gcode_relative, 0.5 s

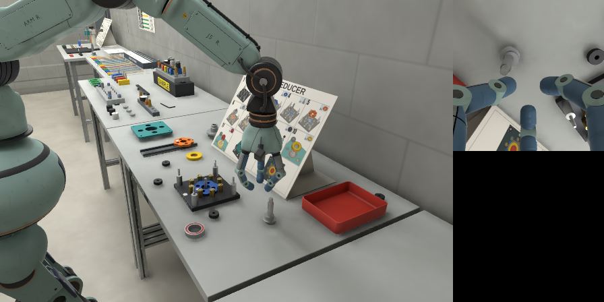R 403 -485 899, -1 0 -100, -16 99 0, 29, tips 0 -23 146, 19 11 145, -19 11 145. Base. Camera -131 -946 1305, 62 67 -42, 73 -68 0

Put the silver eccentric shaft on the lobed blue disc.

G91 G1 X5.6 Y-25.8 Z-4.6 A0.0 B0.0 C0.0 S25.8
M100 (thumb) 0.0 -0.3 1.5
M100 (index) 1.4 0.6 2.4
M100 (middle) -1.4 1.5 2.5
